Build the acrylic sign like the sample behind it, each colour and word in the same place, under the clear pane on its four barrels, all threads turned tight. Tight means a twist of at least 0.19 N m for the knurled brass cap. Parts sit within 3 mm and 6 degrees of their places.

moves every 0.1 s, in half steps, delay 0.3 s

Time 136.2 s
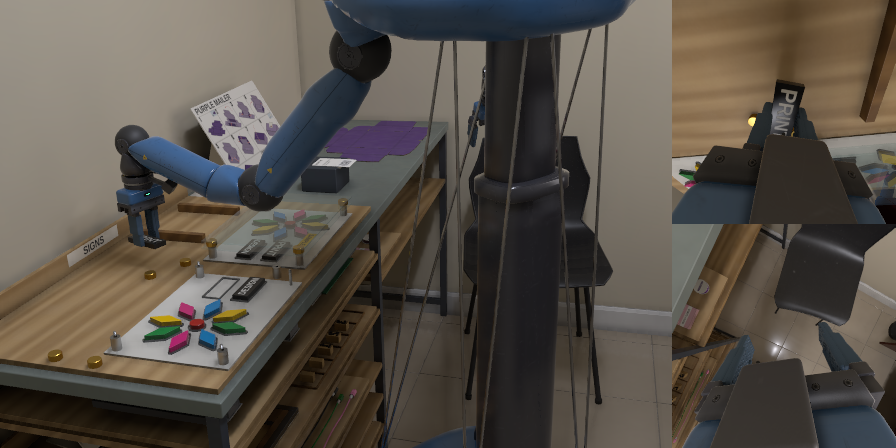C521 R603644787500587550594483529094e601643695 L388662671500600499557501582033e458624637

L514480569502472499500
L508488533502486499500
L503494510
hold
L500498500
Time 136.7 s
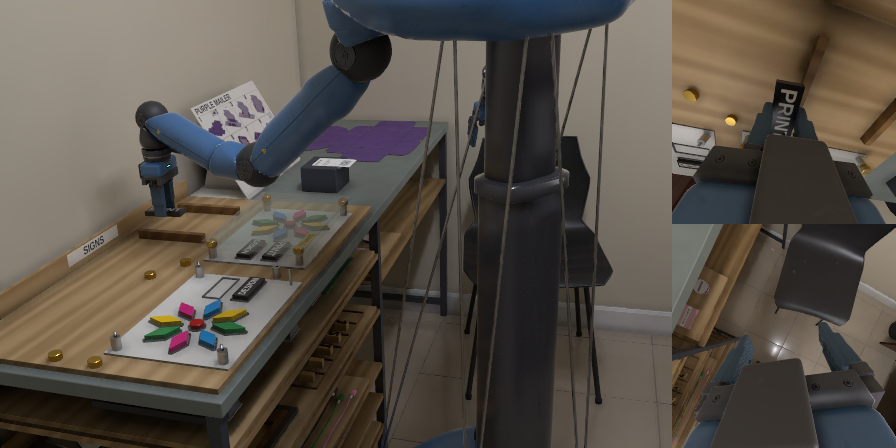C521 R603644787500587550594483529094e601643695 L393655697500600500524500597033e457616652

hold
hold
hold
B499502505
B496508518
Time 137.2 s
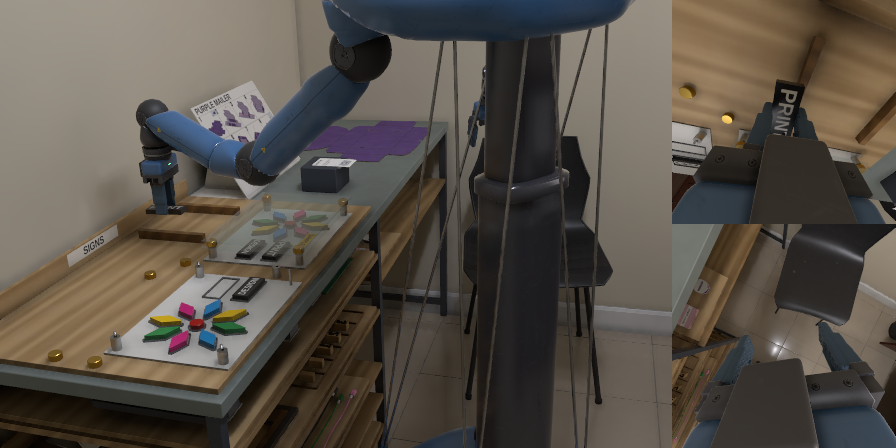C521 R603644787500587550594483529094e601643695 L393655698500600500523500597033e457615653

B492515536
L496502493502498499500 B488522550
B486525558
B486525558
B488521550
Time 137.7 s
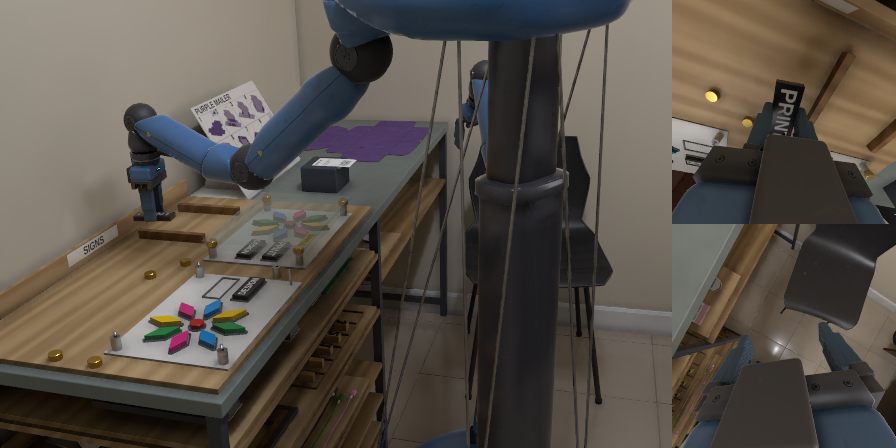C521 R589645786496587549592484536094e596643694 L387654681500600499515501599033e454615644

B491515536
B496507519
B499504511
B499509521
B496518539
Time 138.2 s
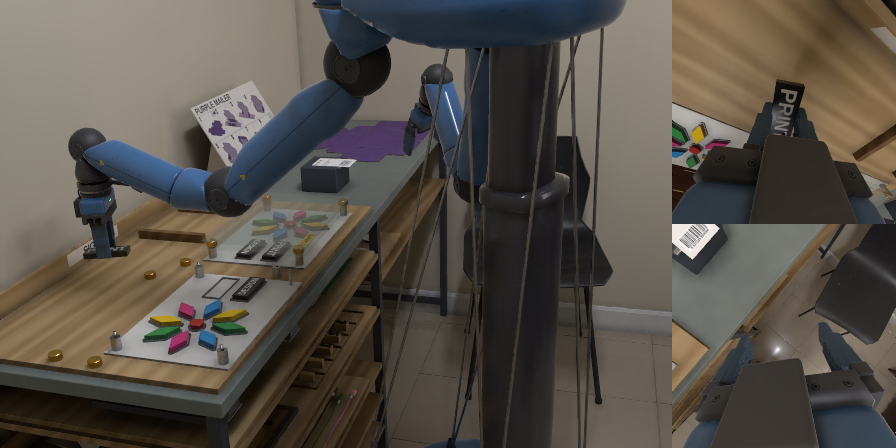C521 R554643773488587549584483552094e577643685 L374655633500600501497499600033e447615608

B494525553
B493529559
B493528558
B494524549
B496515533
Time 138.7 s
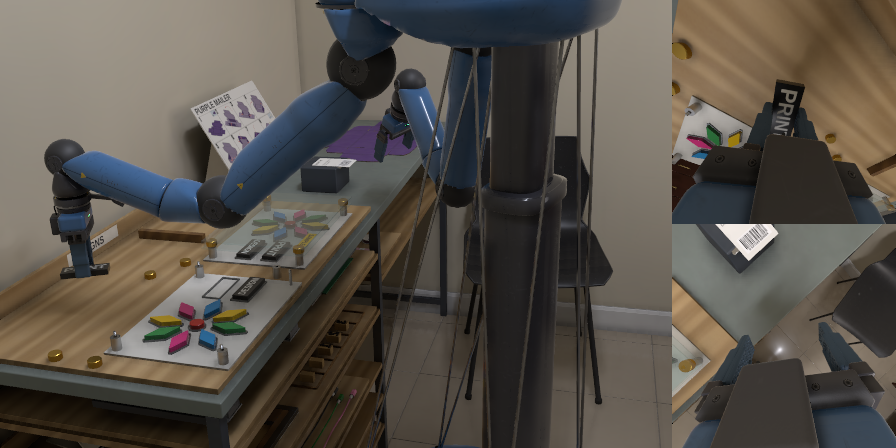C521 R529645765481587546576484562094e566643680 L369655603500600500484500599033e445615589

L505492511 B498505514
hold
hold
hold
L499502496500500500500
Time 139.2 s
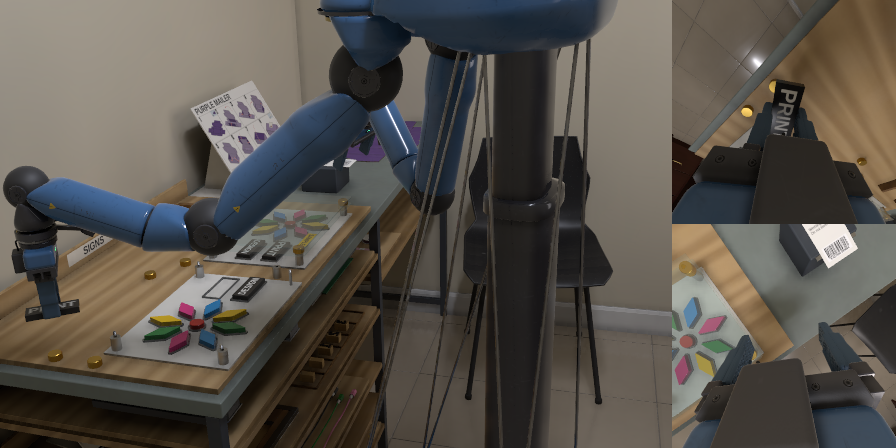C521 R506644750476587544568483572094e550643670 L368655568500600501471499596033e445615561

hold
hold
hold
hold
hold
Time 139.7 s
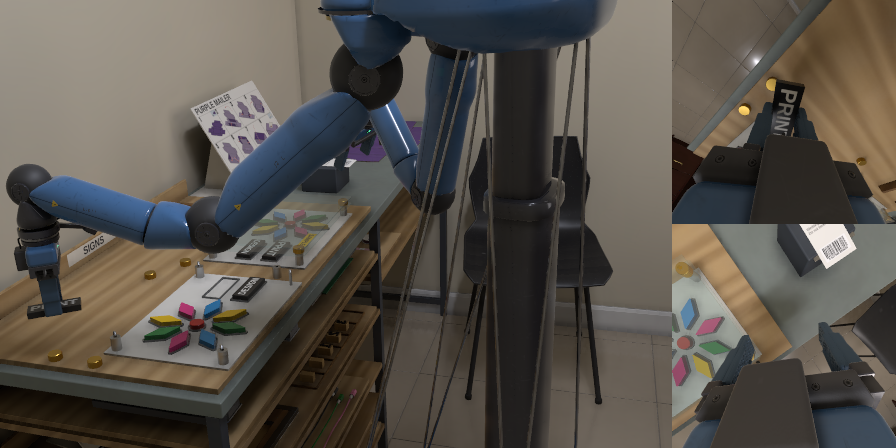C521 R506644751476587543568483572094e551643670 L368655569500600500471500596033e446615562

hold
R499490498e500492500 L499492498e500492500
R499476498e500478500 L499478498e500478500
R502462499e500464500 L500460500e500464500
R502452501e499458504 L502450501e498458501
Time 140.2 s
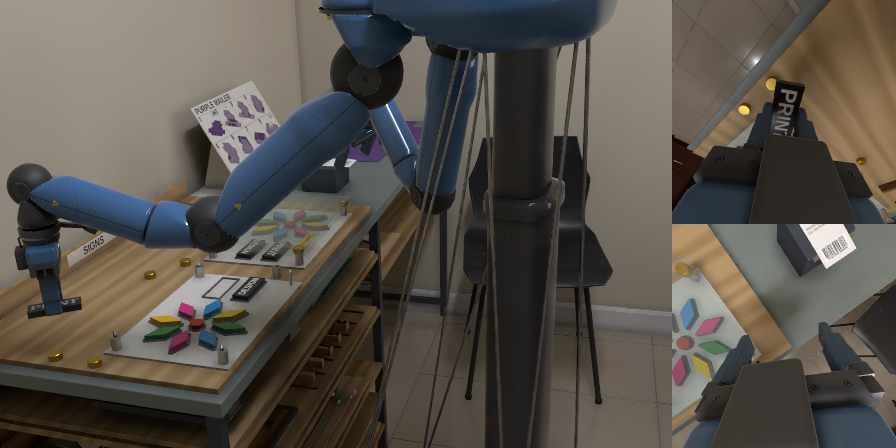C521 R506644751476587543568483572094e551643670 L368655570500600500471500596033e446615562

R502450501e497456505 L502448499e498456501
R500456500e499458502 L500454500e500458500
R500460500e500460500 L500458500e500458500
R500460500e500460500 L500460500e500460500
R500460500e500460500 L500460500e500460500
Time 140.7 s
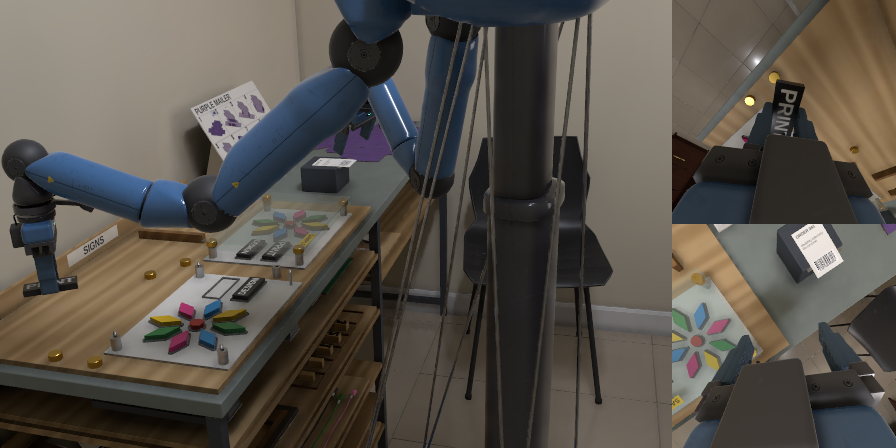C521 R506632751475587543568483572094e550634671 L368643569500600500471500596033e445606562

R500464500e501460496 L500466500e502462499
R500476500e504466493 L500478500e502468499
L502492499
hold
hold
